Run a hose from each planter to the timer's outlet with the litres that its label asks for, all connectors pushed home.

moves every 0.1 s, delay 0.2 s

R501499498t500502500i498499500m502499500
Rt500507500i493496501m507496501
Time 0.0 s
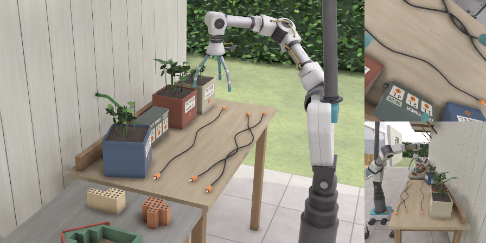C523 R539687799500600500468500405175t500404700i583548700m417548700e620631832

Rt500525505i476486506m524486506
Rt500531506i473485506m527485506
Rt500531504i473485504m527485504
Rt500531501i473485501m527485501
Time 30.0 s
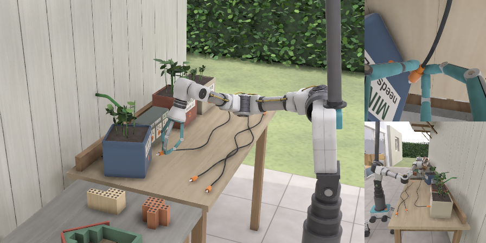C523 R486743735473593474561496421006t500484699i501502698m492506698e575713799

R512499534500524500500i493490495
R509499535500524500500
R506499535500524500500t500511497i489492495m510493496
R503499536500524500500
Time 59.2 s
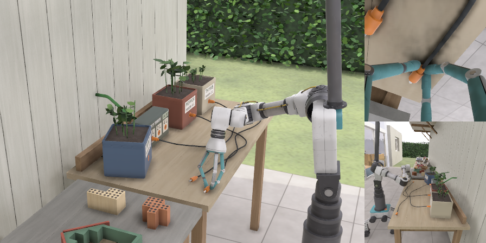C523 R532761691487593465589495454006t500485699i501504698m492507697e577722795

R497452519500517501500
R494462536500520500500
R490477551500520500500
R488488560500519500500
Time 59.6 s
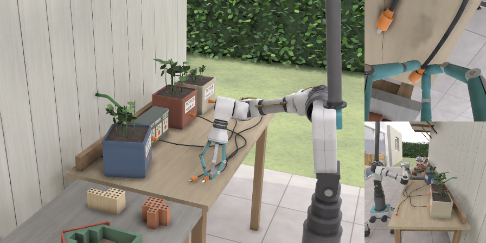C523 R531748693482593467582496443006t500485699i501503698m492507697e575716796

R487495563500518500500
R487498564500518500500
R486500564501518500500
R486500564501518500500
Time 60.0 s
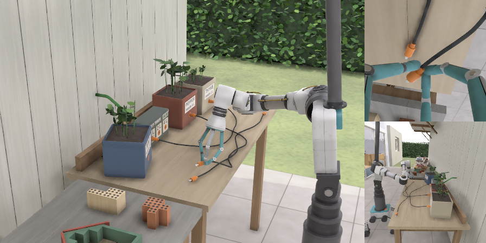C523 R527743712475593472567495426006t500486699i500504698m492506697e582713808

R486499564501518500500
R486499564501518500500
R486499564501518501500
R486499564501518501500
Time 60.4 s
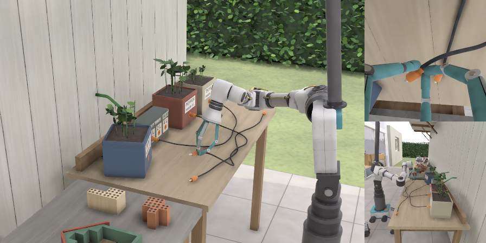C523 R521743734470593478550495413006t500486699i500504698m491506697e592712819

R486499564500518501500
R486499564500518500500
R486499564500518500500
R486499564501518500500
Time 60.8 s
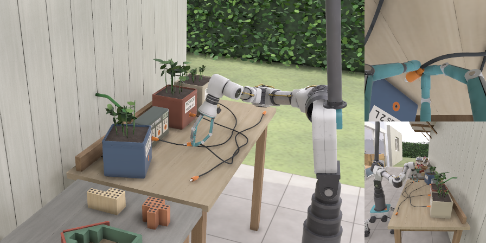C523 R516743757465592485531496405006t500486699i500504698m491506697e602711826

R486499563501518501500
R486499563501518501500
R485501563501518501500
R482502562500518500500
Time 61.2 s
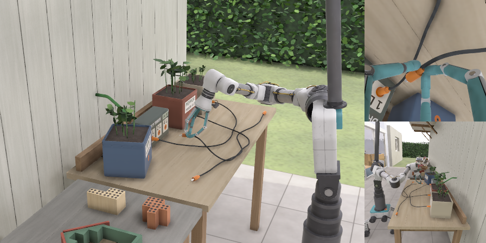C523 R510743779463592492510496401006t500486699i500504698m491506697e609710831

R478506556500518500500
R473511547500518501500
R472515534501517501500
R475516522501514501500
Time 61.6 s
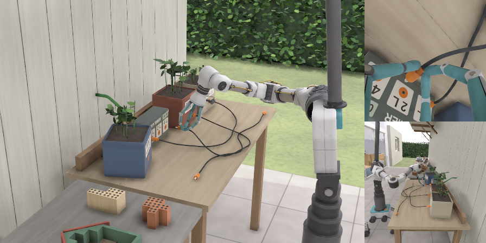C523 R504744801462592499490495401006t500486699i500504698m491506697e612709833

R481512511501510500500
hold
hold
hold
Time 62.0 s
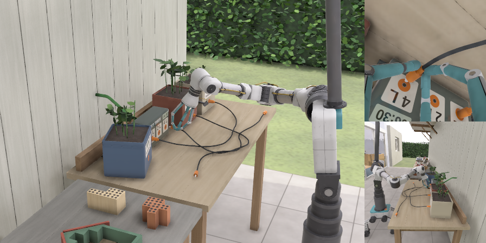C523 R495750811462592506473495404006t500486699i500504698m491506697e607711830

hold
hold
hold
hold
R500498498
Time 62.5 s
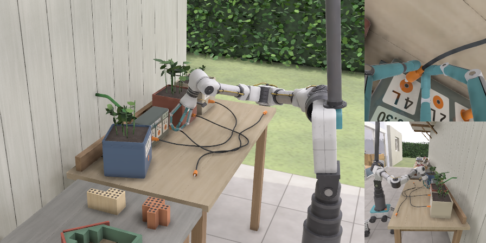C523 R494750811462592507471496404006t500486699i500504698m491506697e606711829

R500497498
hold
hold
R501498499
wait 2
R500499500500496501500
R499499500500492501500
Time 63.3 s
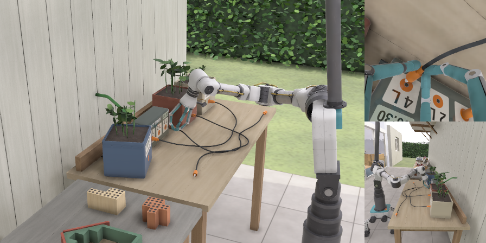C523 R494750811462592507471496404006t500486699i500504698m491506697e606711829

R499499501500490501500
R499498501500491501500
R498498501
R498498500500497500500
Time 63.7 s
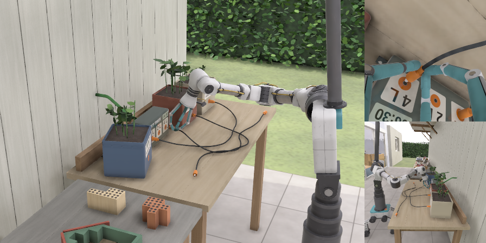C523 R493750811461592504479495402006t500486699i500504698m491506697e607711829

R497499500
R496499501
R494499502
R493498503
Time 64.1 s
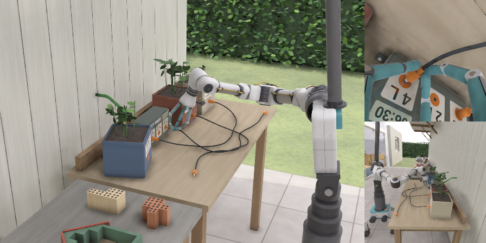C523 R492750812461592502483495402006t500486699i500504698m491506697e607710829

R494498501
Rt500513496i490490494m510493496
Rt500514495i488489493m511492495
Rt500516495i485488492m513490494
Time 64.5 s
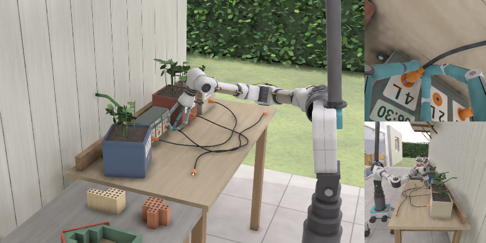C523 R491750813461592502483495402006t500486699i500504698m492506697e605710828

Ri484487492m514490494
Rt500516495
R496497500
R493497501
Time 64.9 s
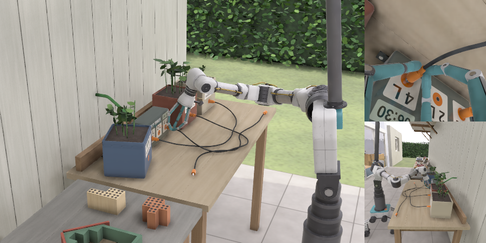C523 R491750813461592502483495402006t500487699i500505698m492507697e605710828

R490497502
R489497502
R487496503
R485496503
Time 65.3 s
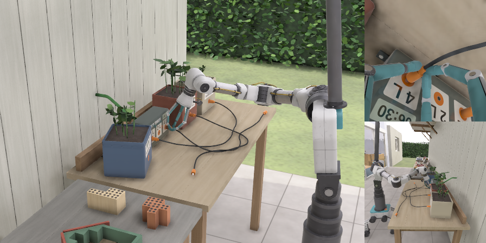C523 R489750813462592502483495402006t500488698i500506698m492507697e604710828

R484496503
hold
hold
hold
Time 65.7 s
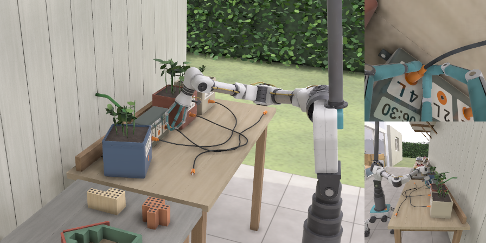C523 R488750814462593502482495402005t500488698i501505699m493508697e602710826

Rt500515495i483486491m513488494
R489497500
R492497500
R497498499
R501498498
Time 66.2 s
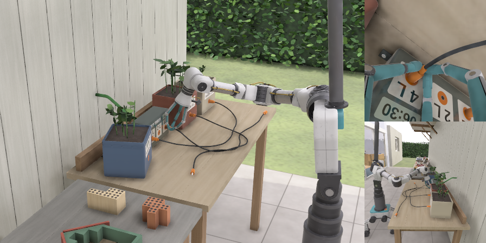C523 R488750814463593503482496402005t500488698i501505699m494508697e601710826

R504498497
R504498497
hold
hold
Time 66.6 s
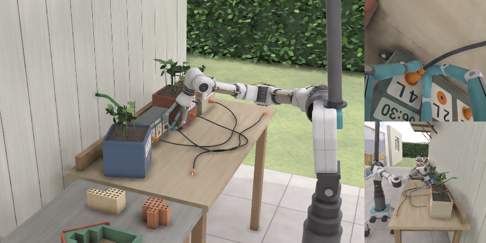C523 R489750814461592503482495402004t500488698i500504699m493507697e603710827

Rt500511497i490490494m508493497
hold
Rt500513496i488489493m511492495
R502498499t500512496i490490494m509493496
R503498500t500505498i501496497m502497498
Rt500497500i512502500m494501501
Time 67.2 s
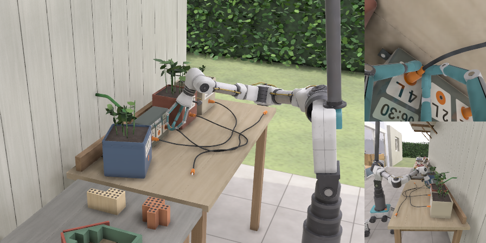C523 R489750813461592502483495402005t500487699i500504699m492506698e604710828

R503498500t500494501i516505501m491503502
Rt500494501i516505502
Ri512503502m493502502
Rt500499500i508502501m498500501
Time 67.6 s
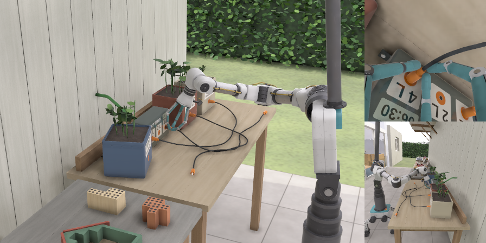C523 R489750814461592502483495402015t500484699i509507698m488508698e604710828

R501499499
R502497499t500497500i506502500m498501500
R506488498i506501500
R512478495500498500500e506490506
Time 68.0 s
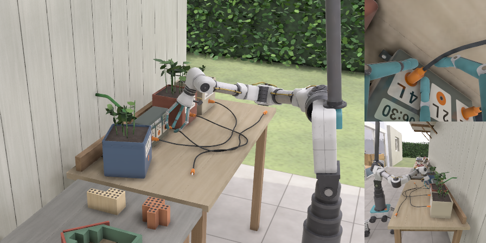C523 R489750814461592502483495402028t500480700i520511700m482510700e605710828

R519468487500493500500i502500500
R524465477500488500500i500499500
R523473468500482500500i497499500
R519485462500479500500i495499500
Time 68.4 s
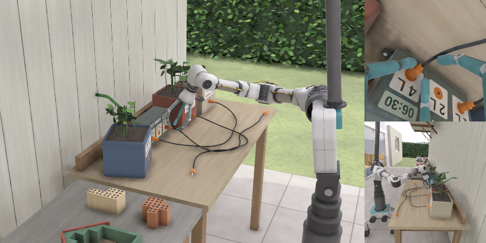C523 R492745813461592502485495401035t500477700i525513700m480511700e606708830

R515494460500477499500
R513500459500476499500
R512501458500476499500
R512502458500476500500
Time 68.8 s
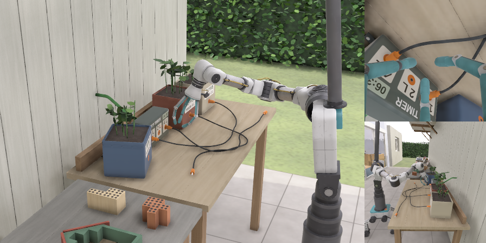C523 R499738801461592493507496400033t500477700i520512700m480511700e609706832

R512501458500476500500
R511501458500476500500
R511501458500476499500
R511502458500476499500
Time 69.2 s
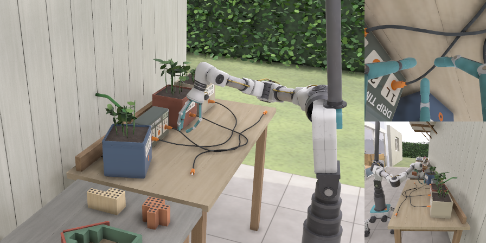C523 R504739787465592483534496406032t500477700i520512700m480511700e608707831

R511502458500476499500
R511502459500476500500
R511502458500475500500
R511502458500475500500
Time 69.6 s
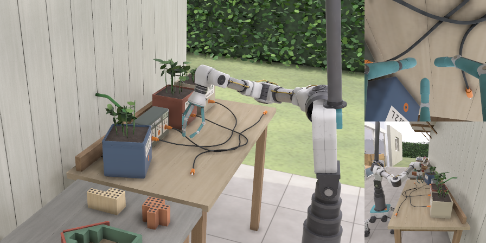C523 R508740773472592474559496419032t500477700i520512700m480511700e604708829

R510502458500476500500e484500489
R510502458500476500500
R510504457500476499500
R509507457500476499500
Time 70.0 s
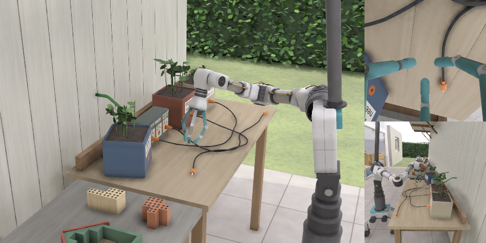C523 R512741758480592468579496439032t500477700i520512700m480511700e599709825

R506512457500477499500
R504516458500478500500
R502517464500482500500
R500516472500486500500
